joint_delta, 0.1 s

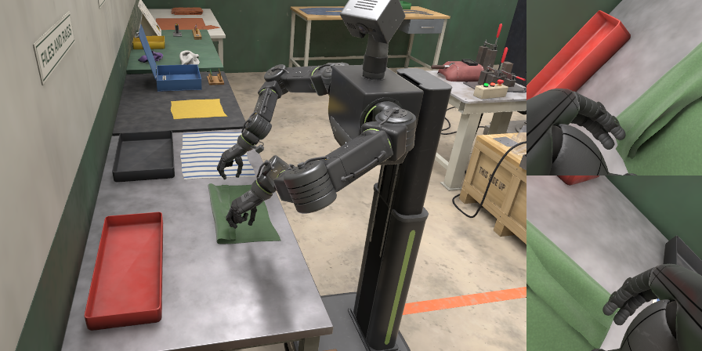R joints 63 64 -94 130 24 -68 82, 436 -212 57, 1 0 -100, 100 -2 1, 32, tips 13 17 104, 20 62 105, 5 61 105, -8 34 55, -19 34 48. L joints 83 36 -115 125 29 -76 105, 438 81 57, 0 0 -100, -100 2 0, 32, tips 13 -17 104, 20 -62 105, 5 -62 105, -8 -34 56, -18 -33 50. Torso joints 769. Base. Camera 596 1143 822, -17 -85 -49, -98 19 3

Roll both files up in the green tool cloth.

R461539472580428477547501t500500500i500500500m500500500r500500501l500500500 L520475424580462447604499t500500500i500500500m501501500r500500500l500500500 B500500500
